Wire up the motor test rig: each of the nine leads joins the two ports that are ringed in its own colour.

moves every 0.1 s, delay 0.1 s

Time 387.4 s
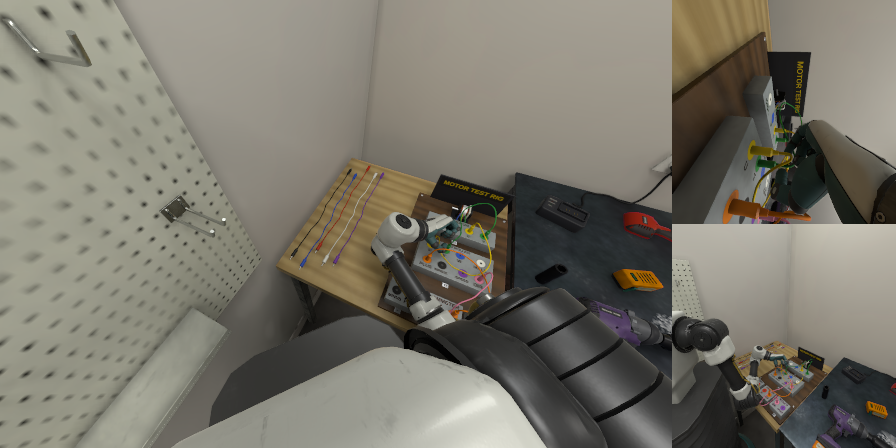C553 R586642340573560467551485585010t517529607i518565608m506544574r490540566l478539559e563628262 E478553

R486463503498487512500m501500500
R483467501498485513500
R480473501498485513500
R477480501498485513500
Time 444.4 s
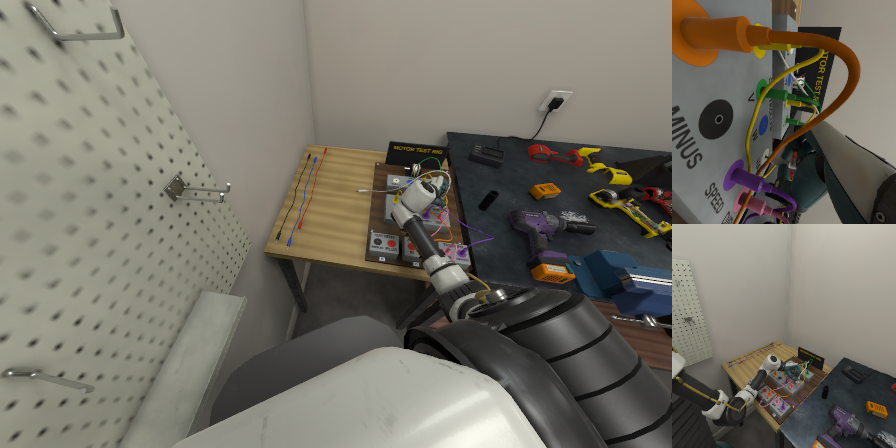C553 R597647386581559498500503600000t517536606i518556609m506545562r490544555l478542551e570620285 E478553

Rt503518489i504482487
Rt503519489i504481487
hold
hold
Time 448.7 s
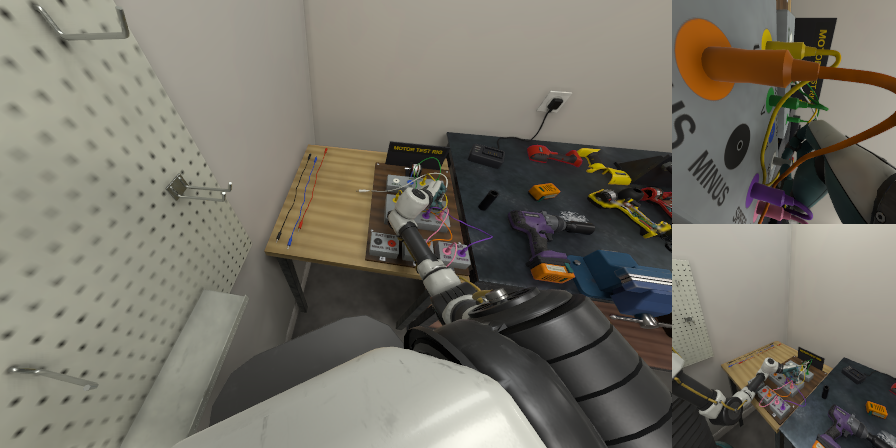C553 R596650386582558496511492599000t514538607i518557610m506545562r490544555l478542551e566621286 E478553

hold
R500507499499501501500
R500507499499501501500
hold
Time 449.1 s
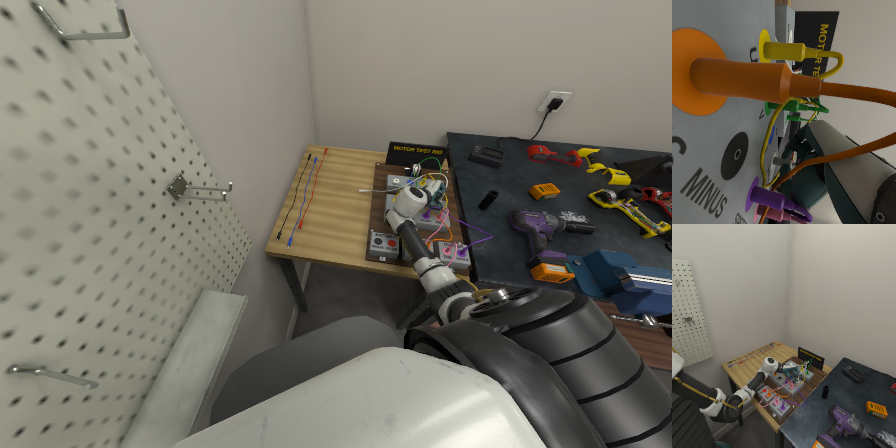C553 R596650386581558495512492599000t514538607i518557610m506545562r490544555l478542551e565621287 E478553

hold
R500503499t507523484i506476481m500500501r500499501l500499501
R500500499t505512492i503487490m500499505r500500503l501498503
R500499499t504498498i500502496m500499506r500498508l501499505
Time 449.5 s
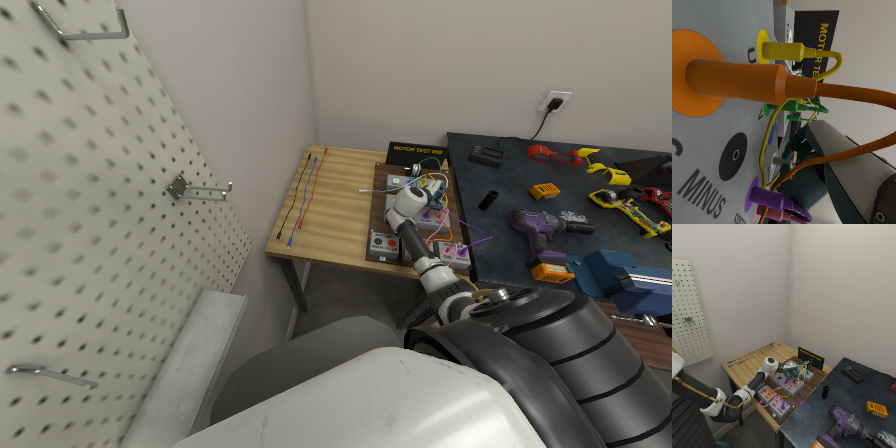C553 R596650386581558494513493599000t514537607i518557610m506545564r490543557l478541552e565621286 E478553

Rt503492501i499508498m500498508r500498506l500498505
Rt503491502i499509499m500500503l500499503
Rt501492502m500500502r500500502l500500502
R499497499t501498499i500502500m500500502r500500502l500500502
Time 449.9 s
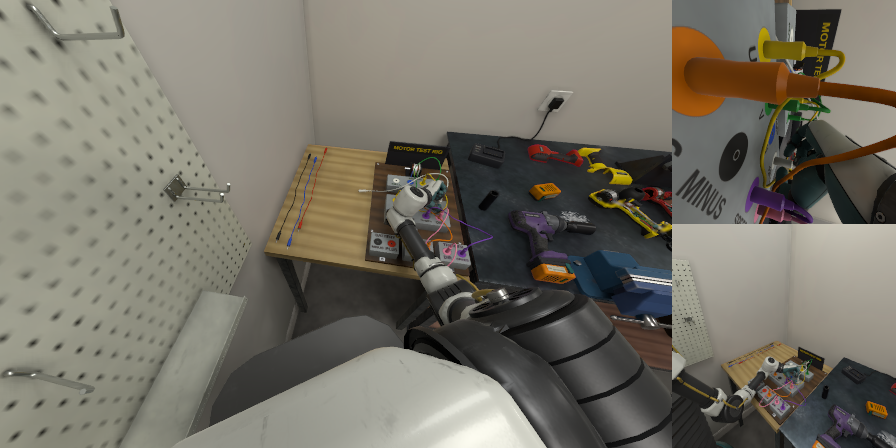C553 R596650385581558493513493599011t518529608i518565607m506543570r490541563l478540557e565621286 E478553

Rt500501499m500500504
Ri500499500r500500502
Rl501500501
R496491500500500501500r500499501
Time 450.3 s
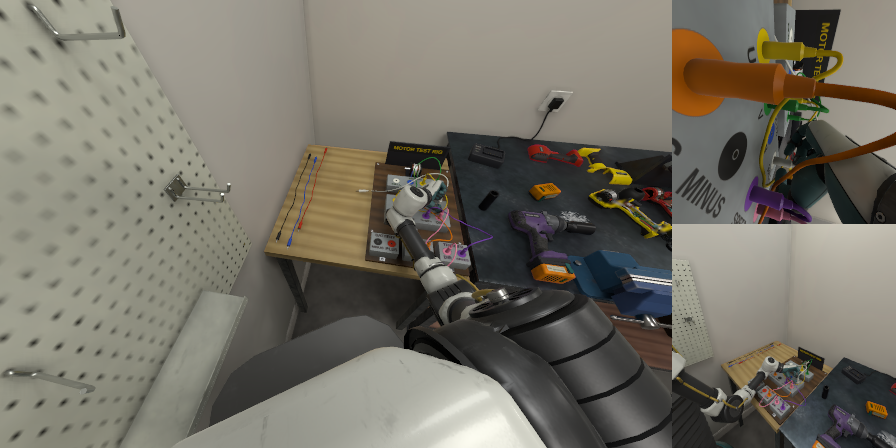C553 R596650385581558493513493599010t518529607i518565607m506543574r490541565l478539558e565621286 E478553

R490479502501501503500r500499501l501500501
R485466505502501506500
R483457507502500511500
R482454509502499516500
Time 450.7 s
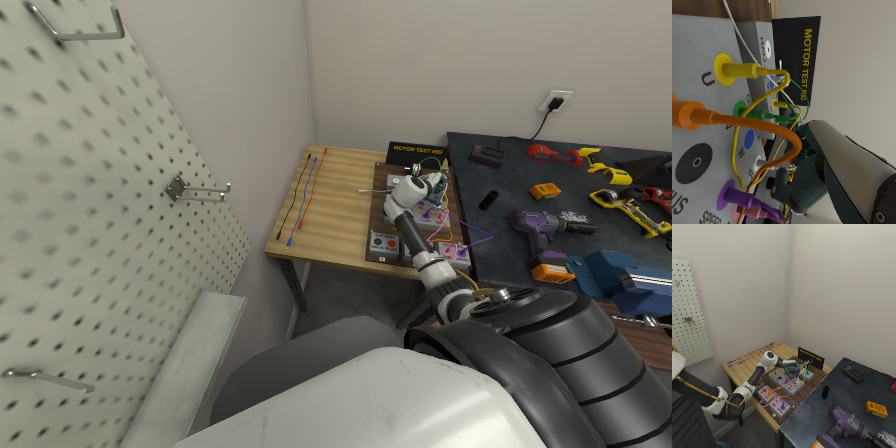C553 R591638387575566494514492599009t518530607i518565607m506543574r490540566l479539559e565620289 E478553

R479457511503499518500
R475464512503498519500
R471471513502497519500
R469478514502496519500
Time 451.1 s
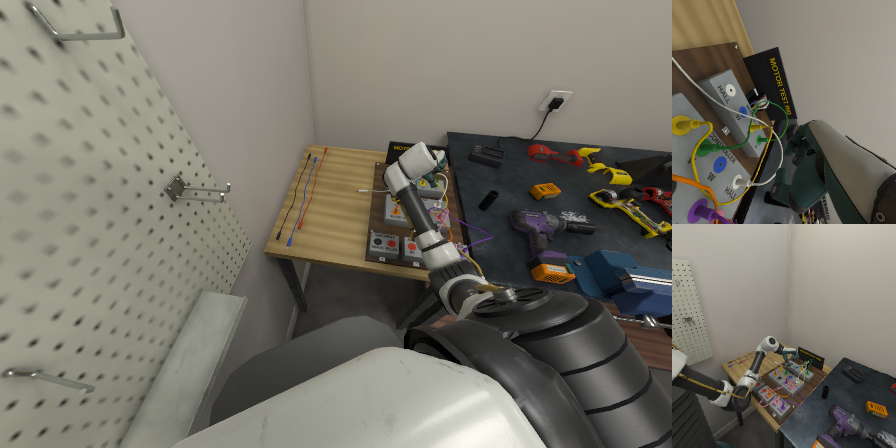C553 R580624393555583499513492599009t518530607i518565607m506543574r490540566l479539559e565615297 E478553

R467485515502496519500
R465490516501495519500
R464494517501495519500
R464498517501495519500
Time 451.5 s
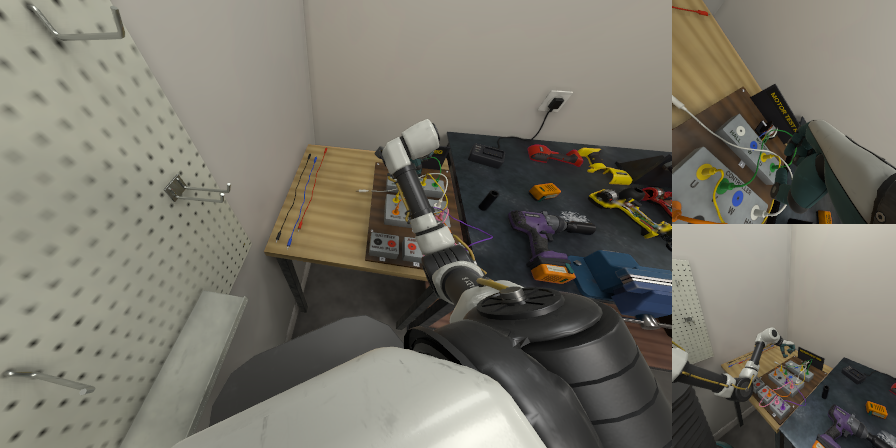C553 R565621400530595504508493599009t518530607i518565607m506543574r490540566l479539559e561611304 E478553

R464502517501496519500
R464508516500496519500
R464514516500495520500
R467523515499496519500
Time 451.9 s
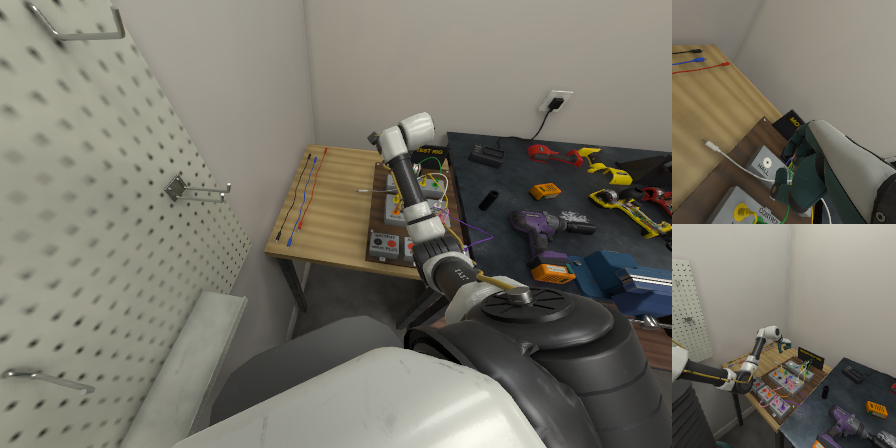C553 R551624407506600505504495600009t518530607i518565607m506543574r490540566l479539559e557610308 E478553

R470533514499496518500
R473540512498497517500
R476546509498498516500
R480547506499498514500
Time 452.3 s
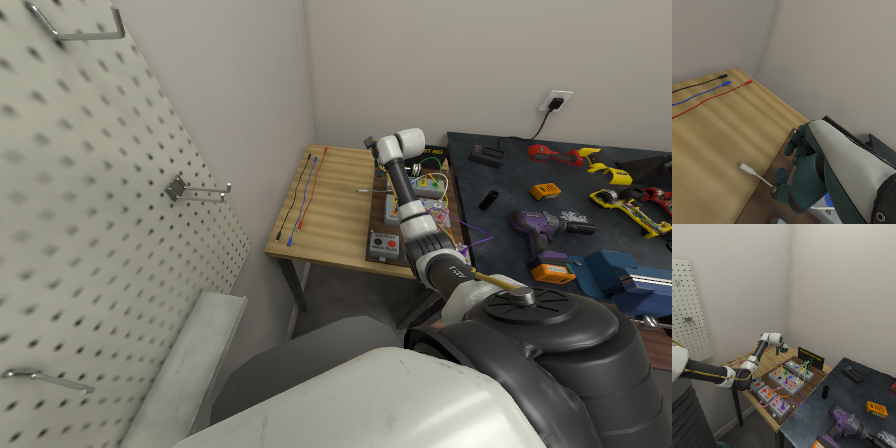C553 R536641413477597501500499600009t518530607i518565607m506543574r490540566l479539559e552609310 E478553

R483547503499499513500
R487541501499500510500
R491533499500500507500
R495522499501500504500
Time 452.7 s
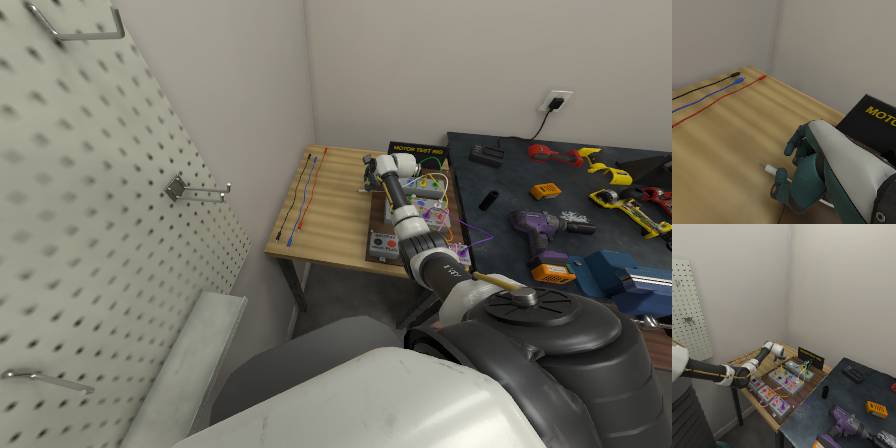C553 R530659415463593499499501600009t518530607i518565607m506543574r490540566l479539559e549609310 E478553

R498511498
hold
R500499498
R500499499
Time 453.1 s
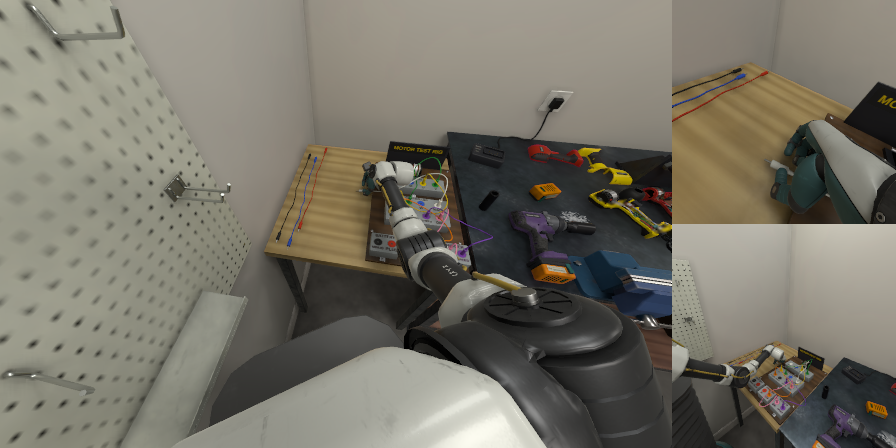C553 R529662415461592500499500600009t518530607i518565607m506543574r490540566l479539559e548609310 E478553

hold
hold
hold
R500502497500507497500
R502505495499513494500
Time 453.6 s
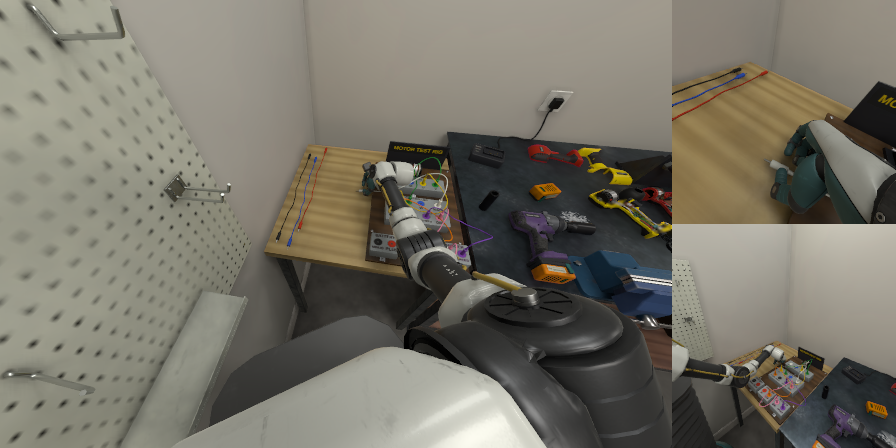C553 R529662415461592500499500600009t518530607i518565607m506543574r490540566l479539559e548609311 E478553

R500506495500510495500
R500503498
R500503498
hold
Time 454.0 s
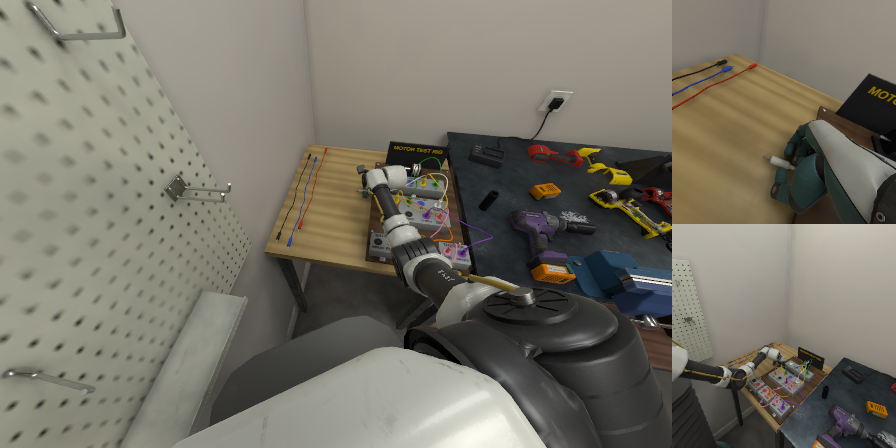C553 R530665414467594504511500599009t518530607i518565607m506543574r490540566l479539559e545612308 E478553

hold
hold
Rt500504500i501496501
R499499499
Rt500504500i500495500
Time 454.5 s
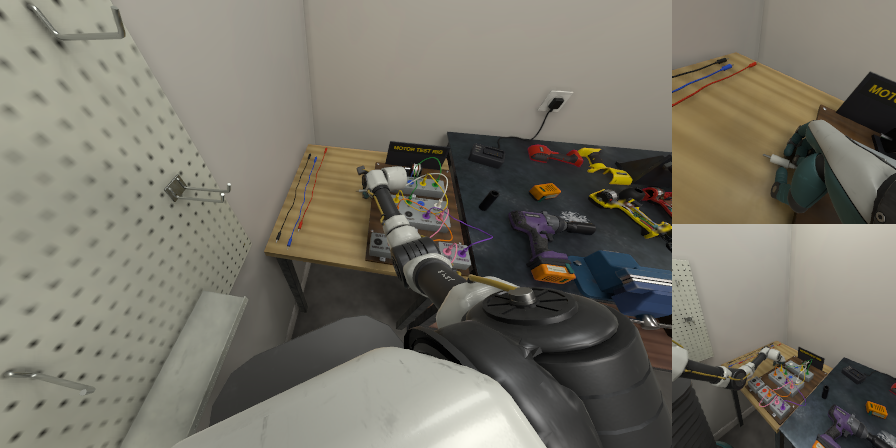C553 R530666414467594504511500599005t518532607i518562608m506543574r490540566l479539559e545612308 E478553

Ri500495500
Ri500495500
Rt500498500i501495500
Rt500499499i500498499
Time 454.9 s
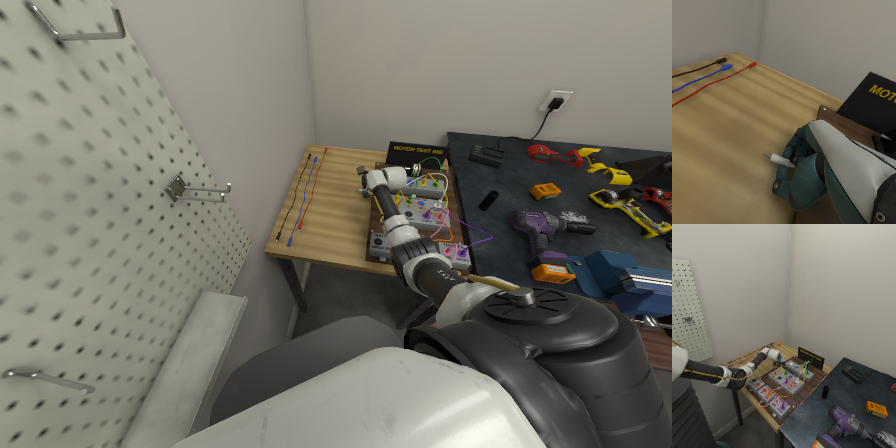C553 R530666414467594504511500599002t518534607i518558609m506543574r490540566l479539559e545611308 E478553

Rt500505497i501495497m500500498r500500498l500500499
Rt501510495i501493495m500500497r500500497l500500497
Rt501510495i502492495m500500497
Rt501509496m500500497r500500497l501500497
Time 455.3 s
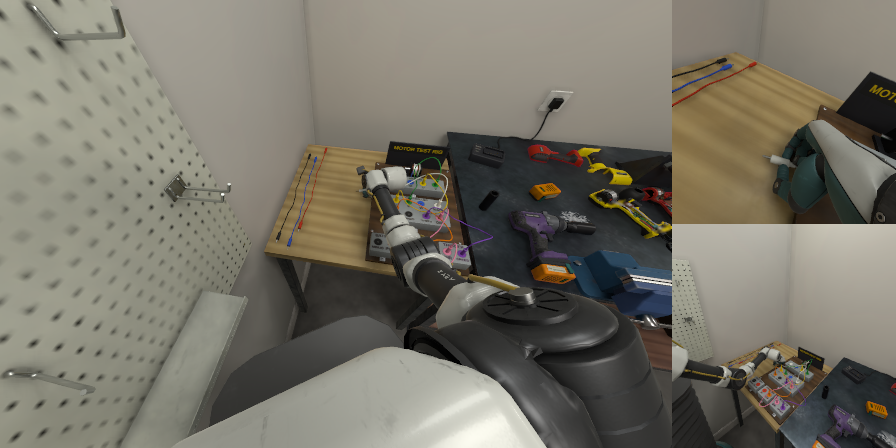C553 R530666414467594504511500599000t518535605i519556607m506543572r490540564l479540557e545611308 E478553

R500497498t501508497i501492496m500500497r500500497
R501487499500500498500t501510496i501490495m500500497l501501498
R504475501501499495500m500500497r500500497l500500498
R507465503503497491500t501507497i501493496m500500497l500500498
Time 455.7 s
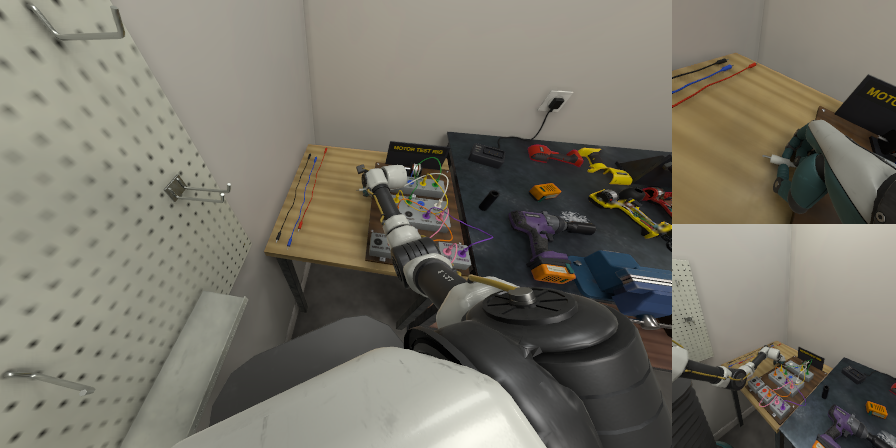C553 R531663414469595504511500599000t518535605i519556607m506544568r491540561l479540555e545612307 E478553

R510463503504496487500m500500497r500501497l500500498
R511461503505496484500m500500497l500501498
R512460503505496483500m500501498
R513460503505496482500m500501498r499501499l500501499
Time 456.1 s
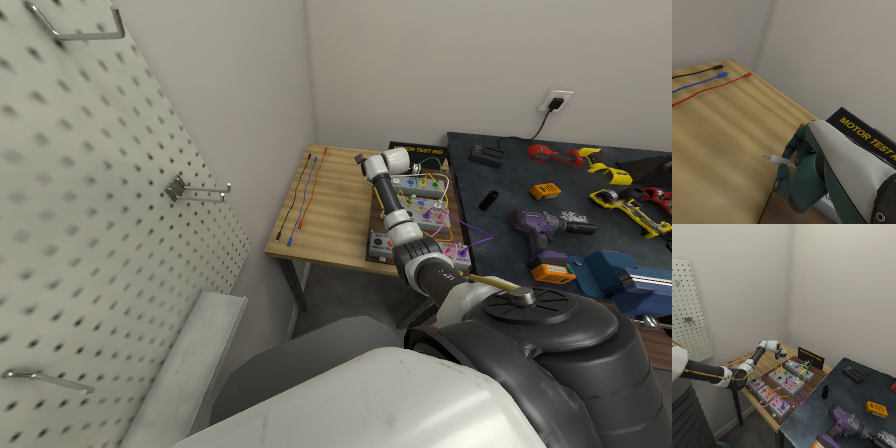C553 R536648416488599509505492600000t518535606i519556608m506544564r491541558l479541552e546611308 E478553

R513461503506496482500
R513462502506496482500
R514464501505496483500r500501499l500501499
R515467500505497482500
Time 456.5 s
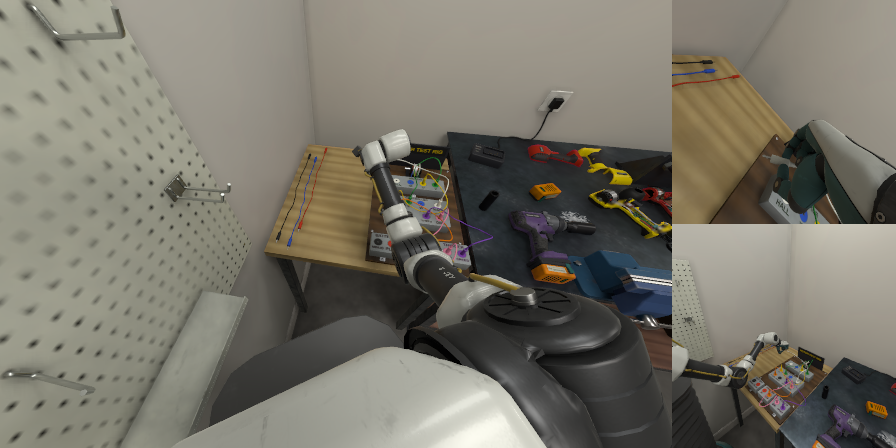C553 R543633418512598516496484599000t518535606i519556608m506545563r490541557l478541552e546610309 E478553

R515471500504497482500
R515477500503497482500t501508497i501492496r500501499
R516482501503496482500t501507497
R516491501503496482500
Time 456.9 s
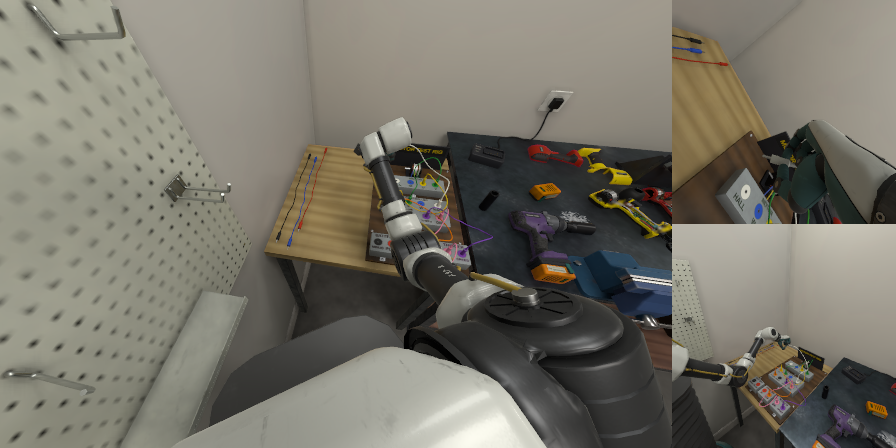C553 R551622419536590522487481597000t518535606i519556608m506545563r490543556l478542551e545609310 E478553

R516499501502497482500
R516508500501497481500
R515515500500496482500
R515523500499496482500
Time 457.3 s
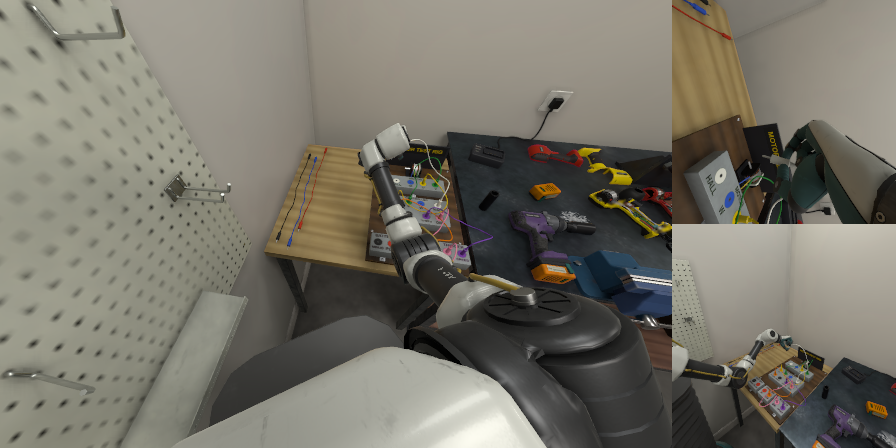C553 R558623420557577527477484596000t518535606i519556608m506545563r490543556l478542551e545610309 E478553

R514527500499496482500
R511530498499496485500
R509531498499496488500
R505527498499497492500
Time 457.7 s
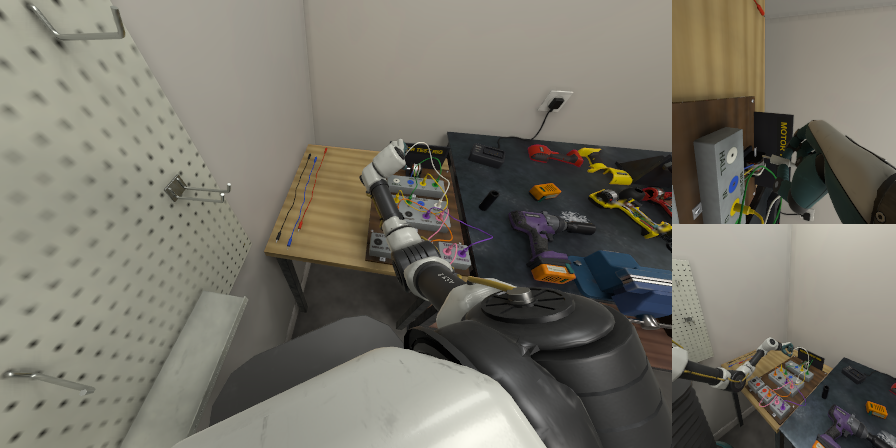C553 R565634420572563529468493595000t518535606i519556608m506545563r490543556l478542551e546613306 E478553

R501523498
R500513499
R500505499501500500500
hold
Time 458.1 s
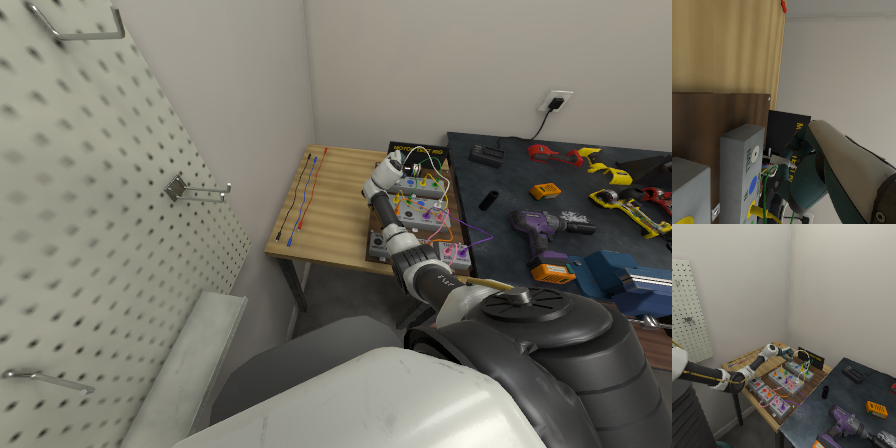C553 R566643420575559530466495594000t518535606i519556608m506545563r490543556l478542551e546614305 E478553

R499499498
hold
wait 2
R500500498501500500500
R501503498502500501500
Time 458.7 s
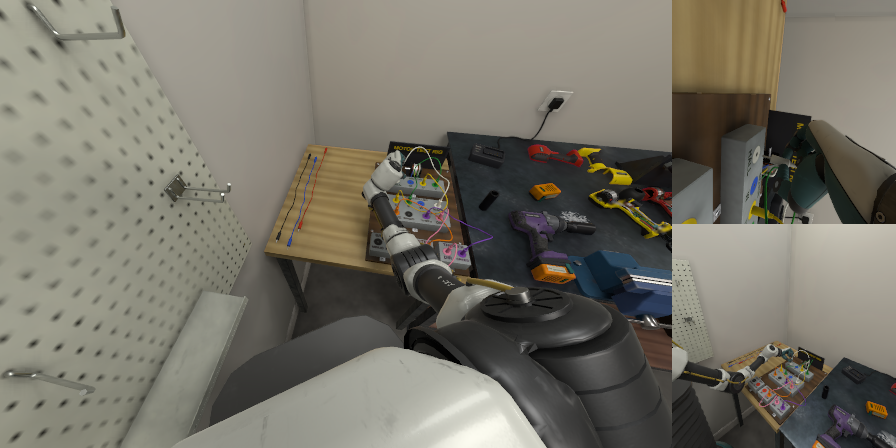C553 R566643420575559530466495594000t518535606i519556608m506545563r490543556l478542551e545614304 E478553

R501505498
R500504498501500500500
R499503499
R499503499
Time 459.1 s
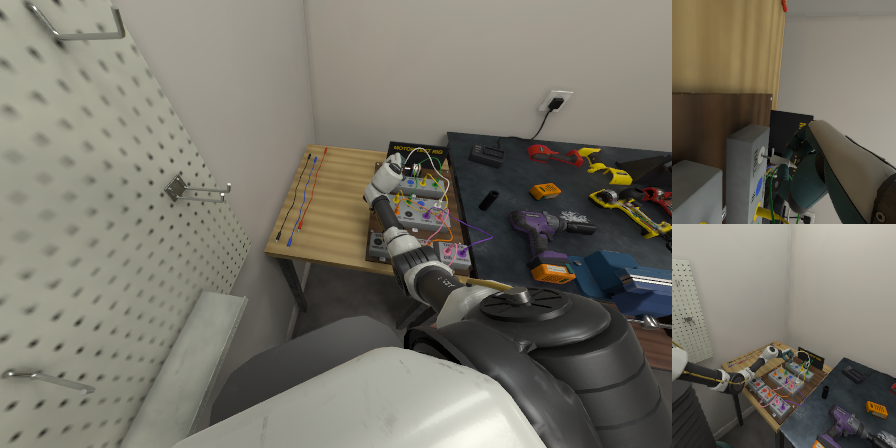C553 R566646420574559531466493594000t518535606i519556608m506545563r490543556l478542551e546615304 E478553

R498501498
R497499497
R496499497
R496499497
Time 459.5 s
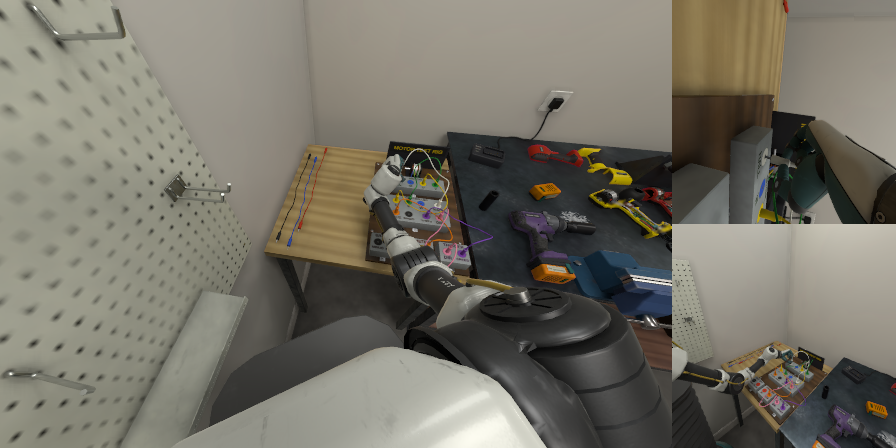C553 R565647420574559531466492594000t518535606i519556608m506545563r490543556l478542551e545615304 E478553

Rt502508497i502491495
R499499498t501511495i502489494
Rt502513493i503487492
Rt502515492i503485491
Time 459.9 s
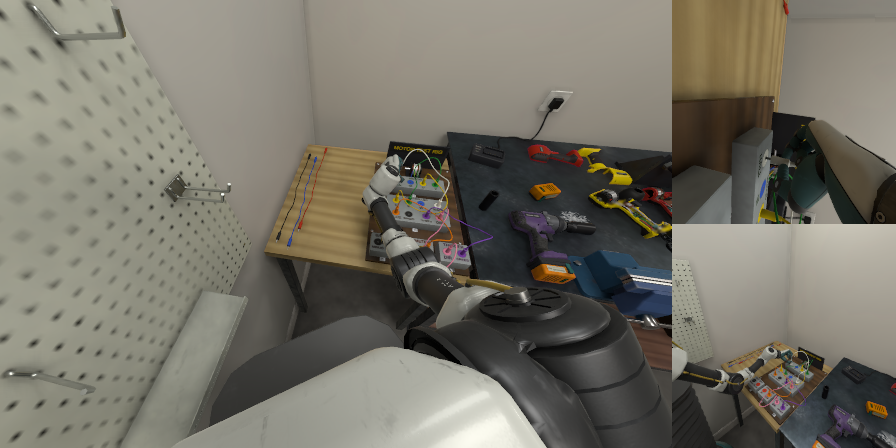C553 R565647420574559531466492594000t517536606i519556608m506545563r490543556l478542551e545615303 E478553

Rt502516491i503484490
Rt503518490i504482489
Rt503520487i504480486
R499500499t504523485i505478483
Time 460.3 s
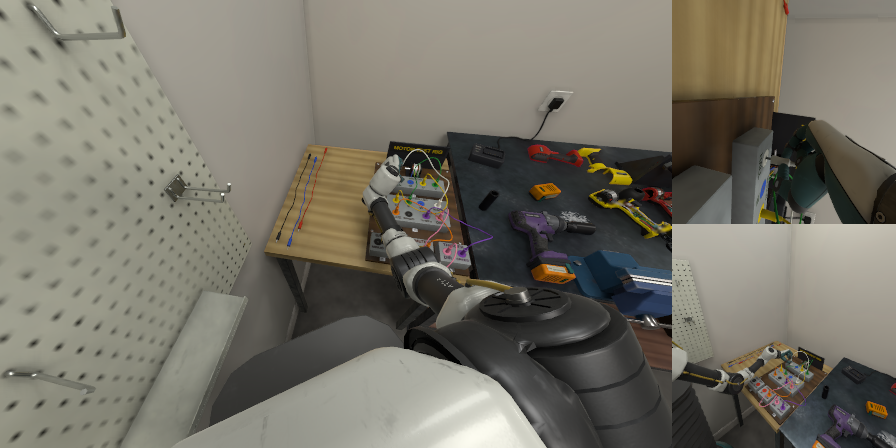C553 R565647420574559531466492594000t517536606i519556608m506545563r490543556l478542551e545615303 E478553

R499500499499502500500t503524484i505477482
R499500499499503499500t504524484
R499501499499504499500
R499502499499505499500
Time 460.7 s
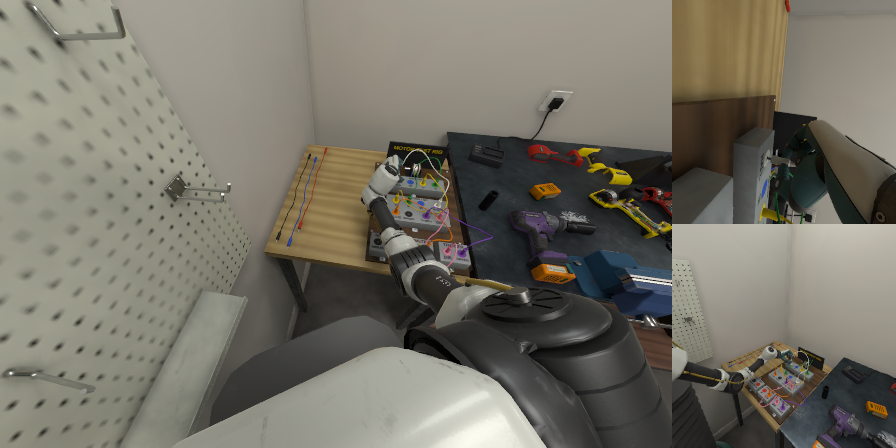C553 R565648420575559529468494595000t517536606i519556608m506545563r490543556l478542551e544614304 E478553

R500502499499506500500
R500504498500505500500
R500505498500504500500
R500505498500503500500
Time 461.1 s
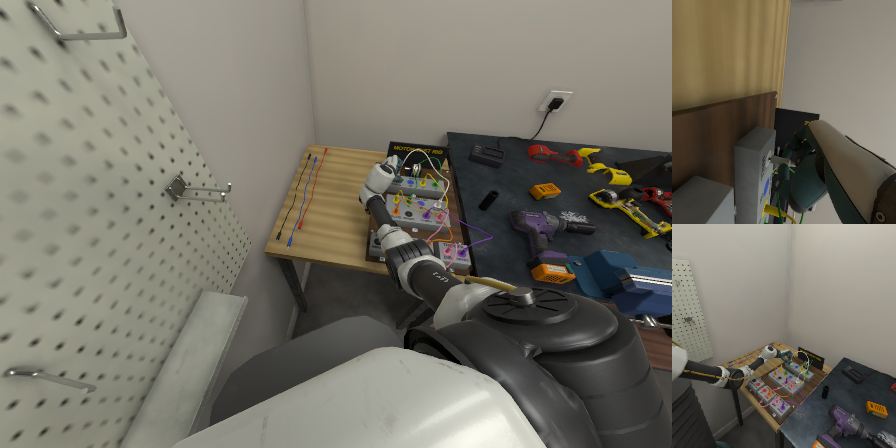C553 R565649420578558523476494597000t517536606i519556608m506545563r490543556l478542551e541612308 E478553

R500503498499502500500
hold
hold
R499502498
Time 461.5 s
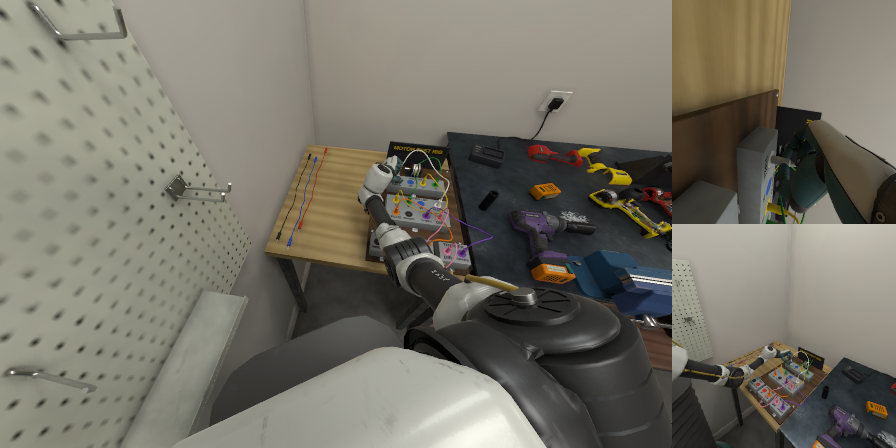C553 R565649420578559521478495597000t517536606i519556608m506545563r490543556l478542551e541612308 E478553

hold
hold
R500503498500498500500
R500504498501495500500t504524483
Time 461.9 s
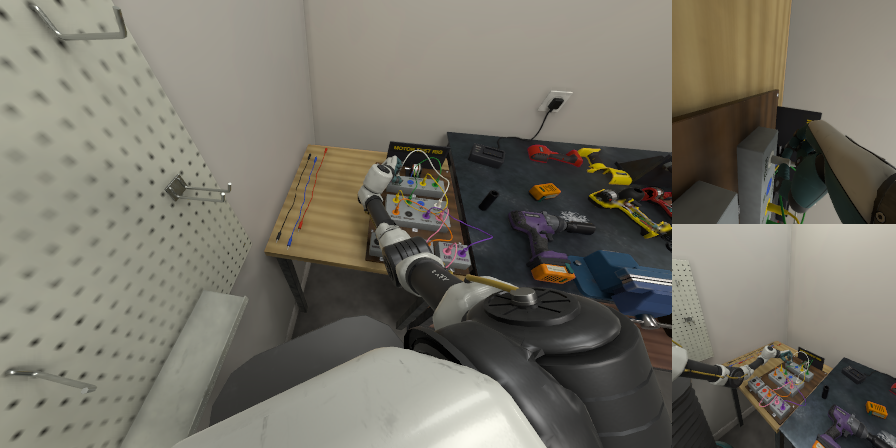C553 R565649420578559521478495597000t517536606i519556608m506545563r490543556l478542551e541612308 E478553

R501506498501491500500
R501507497500488500500
R501507498500486500500i506476482
R501507498500487500500
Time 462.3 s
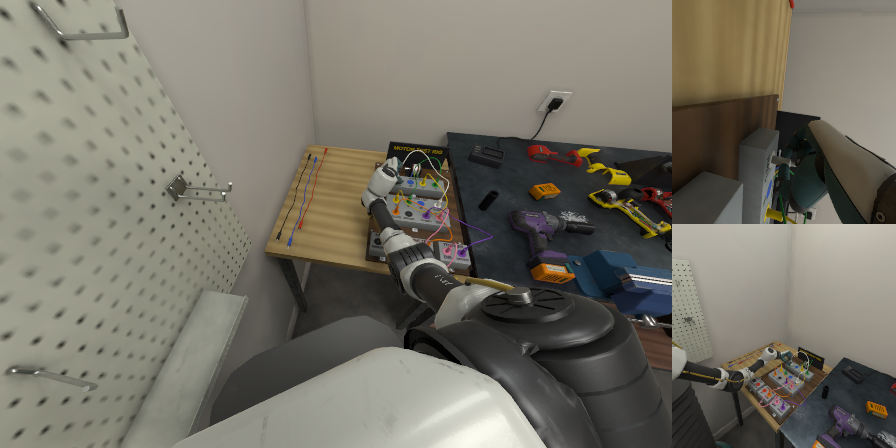C553 R565650420575558532465493593000t516537605i519556608m506545563r490543556l478542551e546615304 E478553

R501506498499491500500
R501506498499495500500
hold
hold
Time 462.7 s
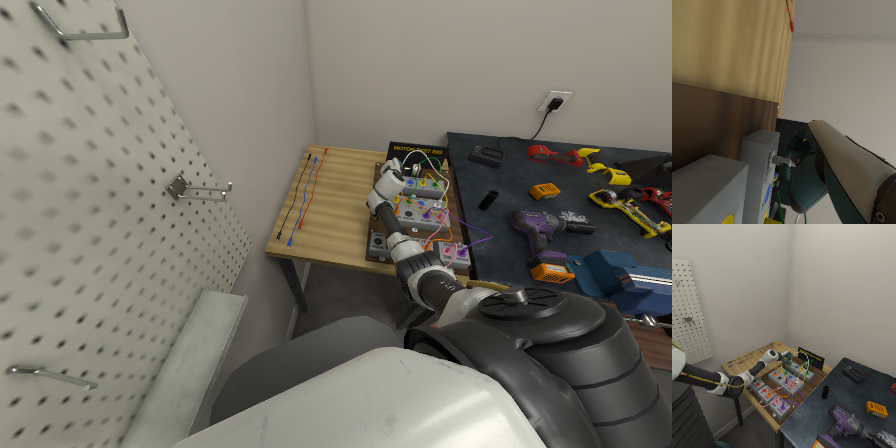C553 R565650421570558541454493589000t516537605i518556608m506545563r490543556l478542551e549616302 E478553

hold
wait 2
R501508499499502500500
R501509499499505500500
R501509499499509500500
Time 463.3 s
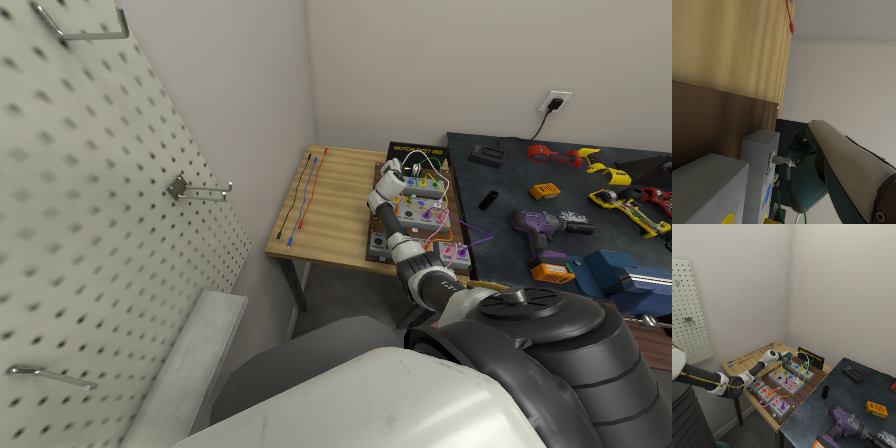C553 R565650421571558539456493590000t516537605i518556608m506545563r490543556l478542551e548616303 E478553

R501510499499512500500
R501510499499514500500
R501509499499514500500
R501509498499510500500
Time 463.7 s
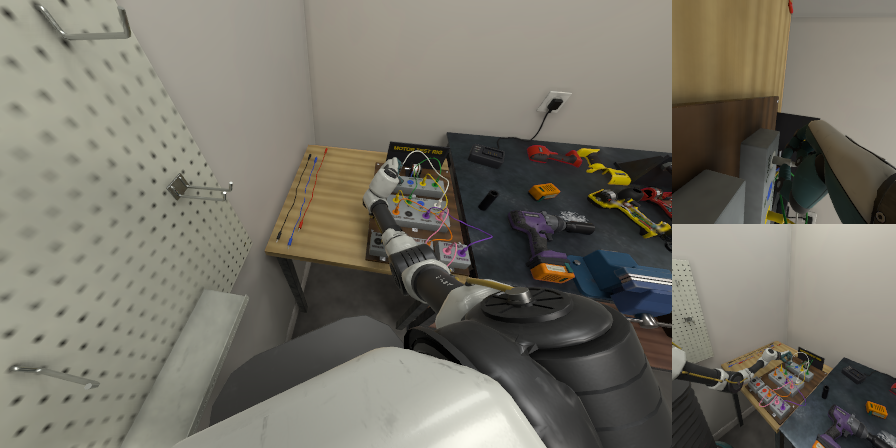C553 R565650421576559529469492595000t515537605i519556608m506545563r490543556l478542551e544614307 E478553

R501509498499505499500
hold
hold
R501509497498501500500
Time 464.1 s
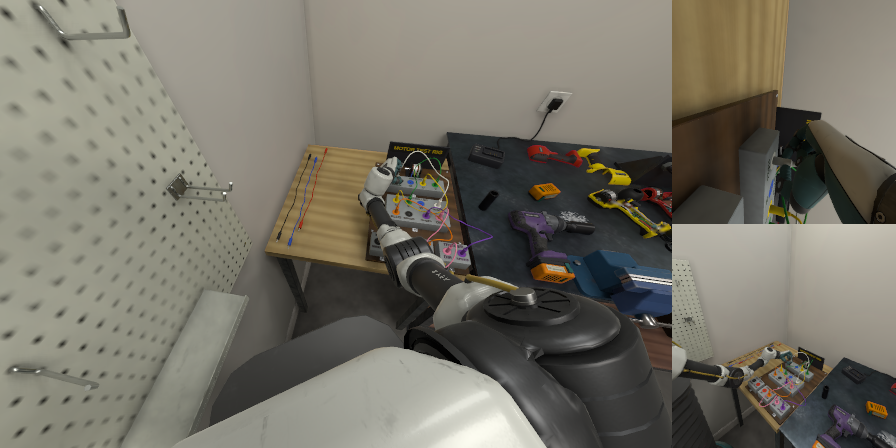C553 R565650421578558523478492597000t514537605i519555607m506545563r490543556l478542551e542612309 E478553

hold
hold
R500504497t506522486i505479486m500500501r500500501l500499501
R500500497t505511494i502490494m500499505r500499504l501498503
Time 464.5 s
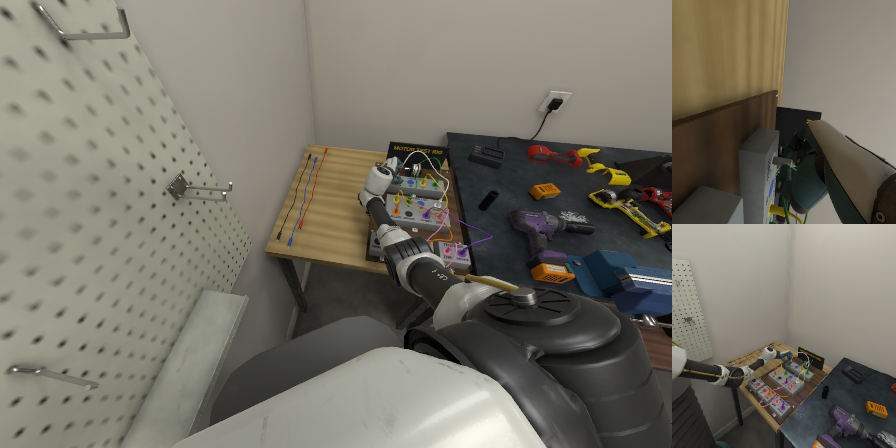C553 R565650421578558522478492597000t514537605i519555607m506545563r490543556l478542551e541611309 E478553

R501499497t504498499i500504499m500499506r500498508l501498506
R501499497t503493501i499509500m500499510r500498505l501498507
Rt502492502i498510501r500499503
Rr500500504
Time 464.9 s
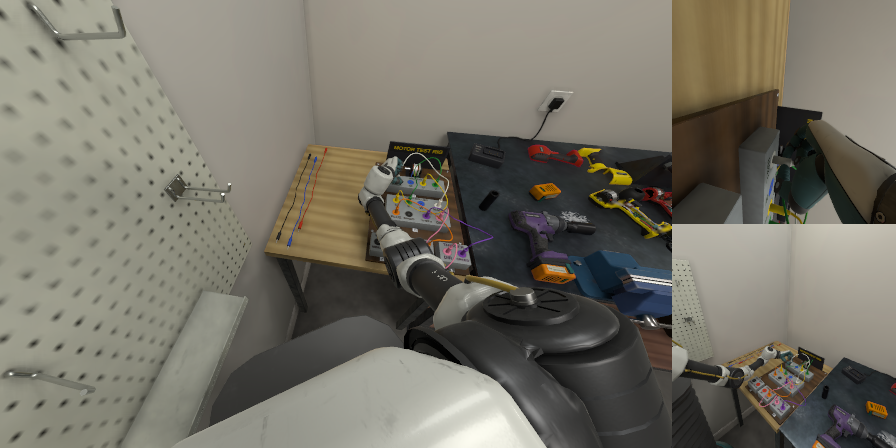C553 R565650419578559521478493597005t517532606i518562607m507543570r490541562l479539557e541612307 E478553

Rt500498500i500502501r500500503l500500502
Ri500499500m499501503l500500501
Rt500501499r500500502
Rt500501500i500499500m500501503
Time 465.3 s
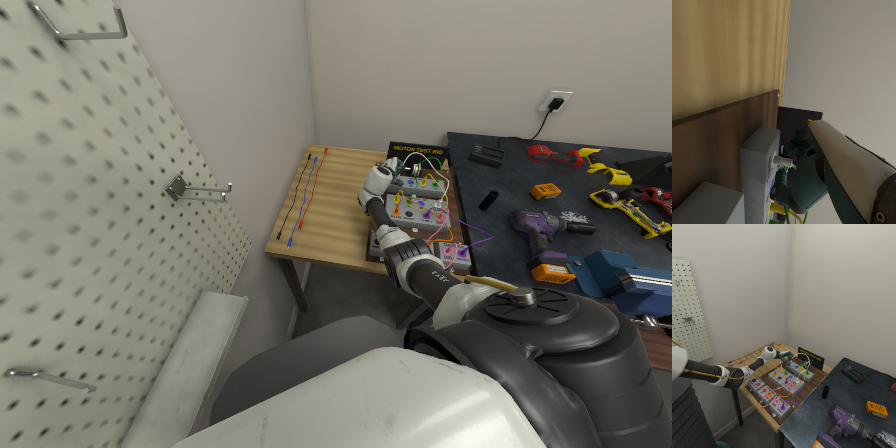C553 R565650419578559521478494597011t518528607i518566608m506543573r490540565l479539560e541612307 E478553

Rm500501503
R500496499m500501503r499500501
R495486498500500501500m500501503
R490473498499500502500
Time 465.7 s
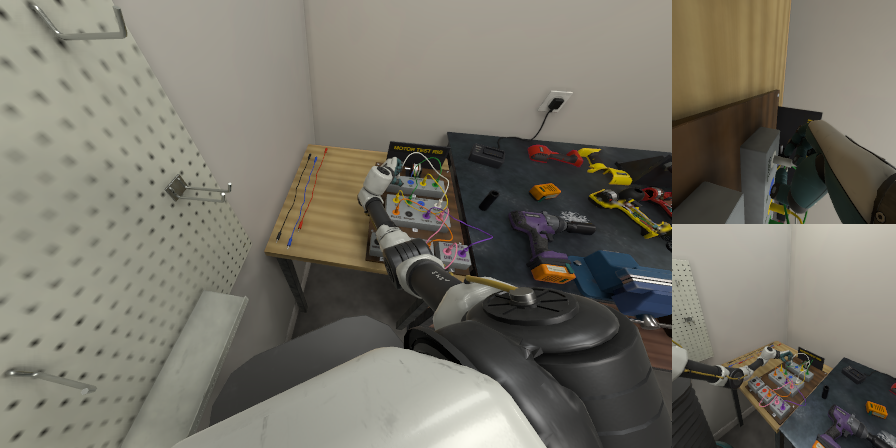C553 R564649419578559521479494597010t518529607i518565608m506544576r490540567l479539560e541612307 E478553

R485462497497498505500m500501500r500500499
R483457496495497509500m500500499
R481456495494494511500m500500498
R480459494492492513500m500499499
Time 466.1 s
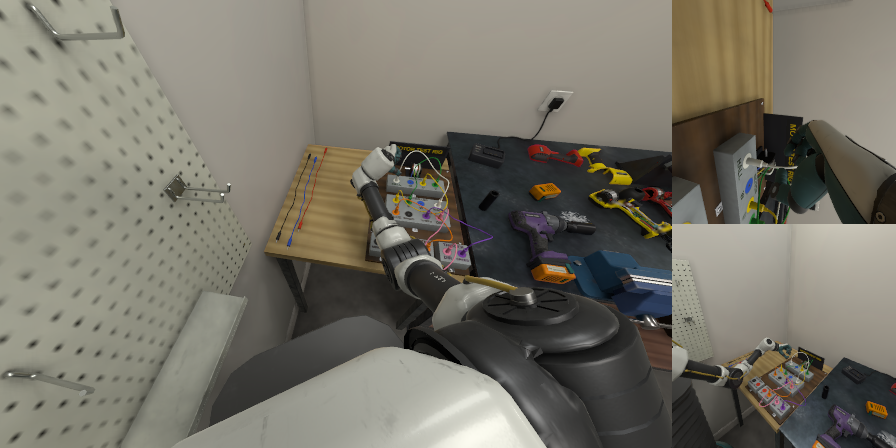C553 R557633418570569521474497597010t518529607i518565608m506544575r490540566l479539559e540612307 E478553

R479467492491491513500
R477475491491490513500
R477486489490490513500
R478493489490490513500
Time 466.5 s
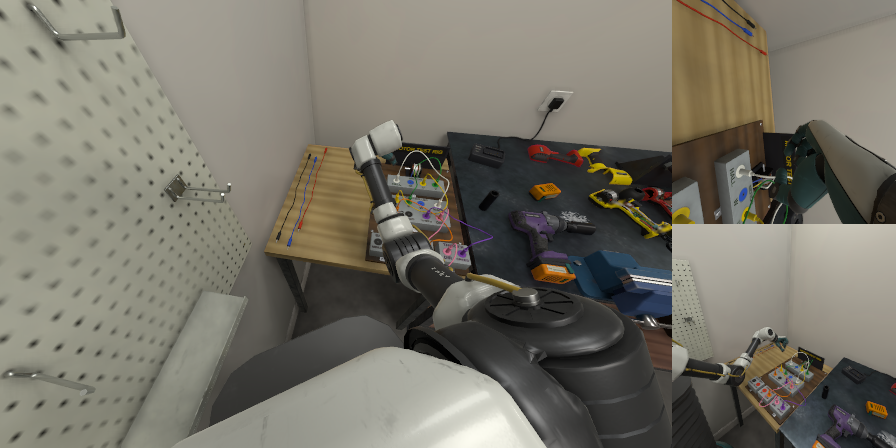C553 R549624415555581520462502593009t518529606i518565608m506543575r490540566l479539559e541610310 E478553

R479499489489490513500
R479503488489490512500
R480505488490491511500
R482506489491492510500
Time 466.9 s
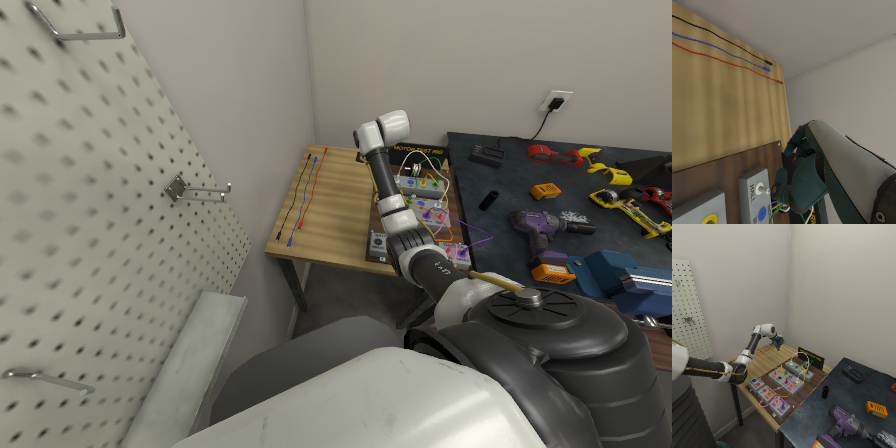C553 R538626410535593512447509584009t518529606i518565608m506543575r490540566l479539559e543608312 E478553

R489503493494495506500
R496500496498498503500
hold
R500499498500500500500
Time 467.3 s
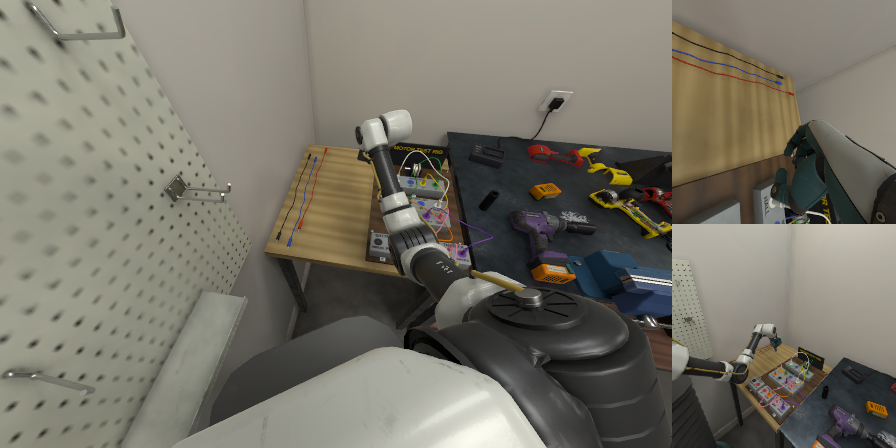C553 R535627408529595509442510581009t518529606i518565608m506543575r490540566l479539559e544607312 E478553

R500498499 B500500501
B498502510
B495505526
B491507544
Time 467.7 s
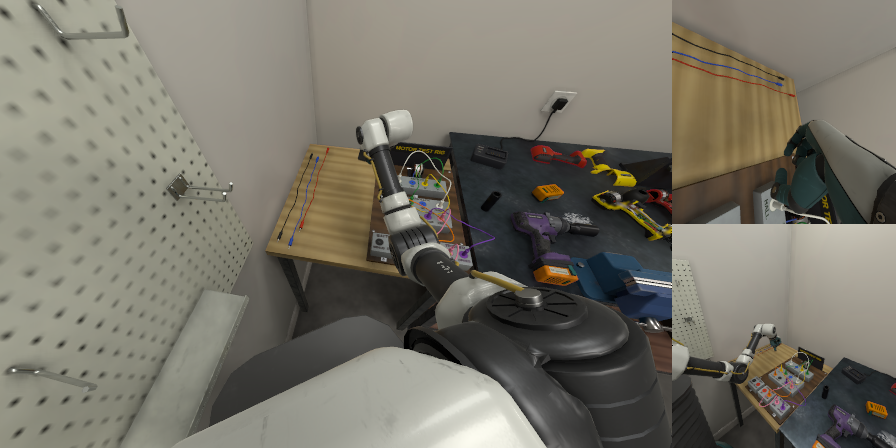C553 R535627408529595509442510581009t518529606i518565608m506543575r490540566l479539559e543607312 E478553

B488509557
B486510564
B487510562
B489509554
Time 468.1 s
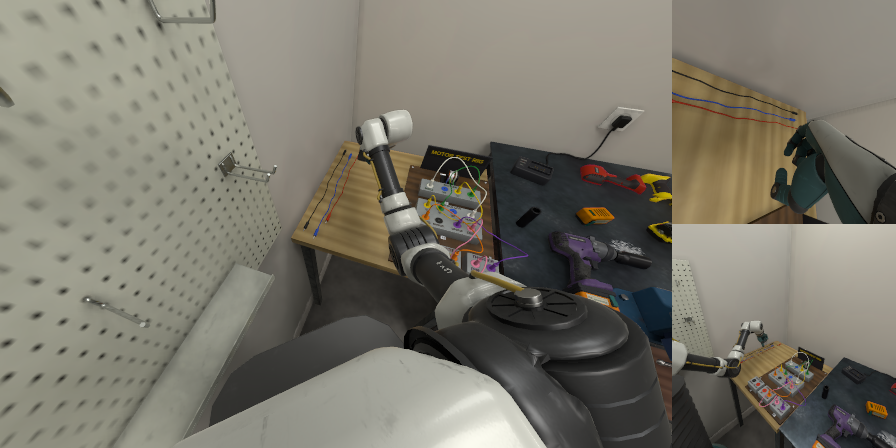C553 R535627408529595509442510581009t518529606i518565608m506543575r490540566l479539559e546607312 E478553

B492507540
B496504522
hold
hold
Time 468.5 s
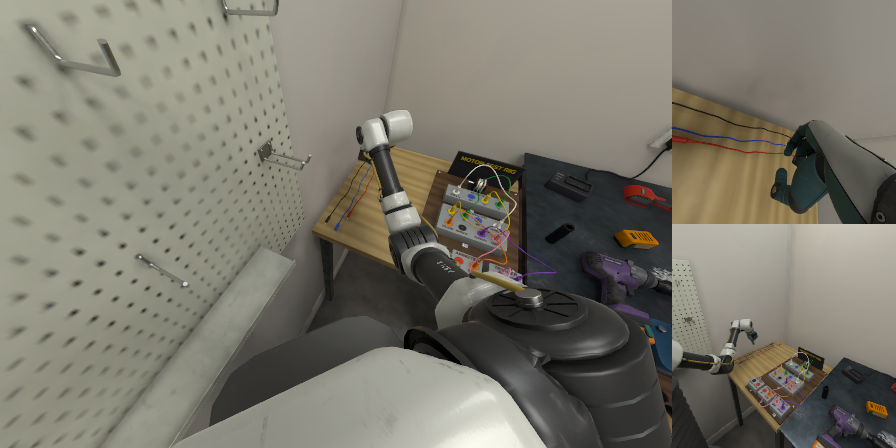C553 R536627409529595509442510581009t518529606i518565608m506543575r490540566l479539559e544607313 E478553

hold
hold
hold
R493505493496496504500
